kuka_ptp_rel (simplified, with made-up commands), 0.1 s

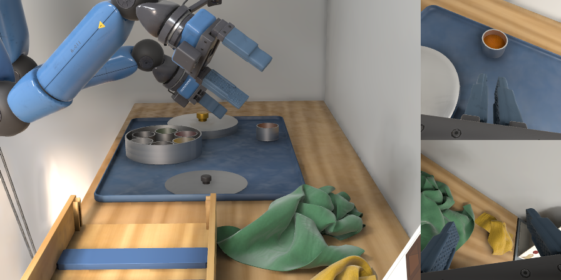R joints 18 17 117 0 -79 122, 627 -397 281, 78 -26 -57, 29 -66 69, 94. L joints -8 1 104 -18 -59 -157, 599 204 89, 74 17 -65, 22 -98 0, 14. Torso joints 747. Camera 546 -1460 491, 2 96 -27, 100 -2 -2

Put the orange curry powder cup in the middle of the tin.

R: PTP_REL {A1 0.01, A2 -0.03, A3 0.09, A4 0.01, A5 -0.04, A6 0.00}
L: PTP_REL {A1 0.99, A2 2.89, A3 -3.90, A4 0.55, A5 1.49, A6 -0.18}
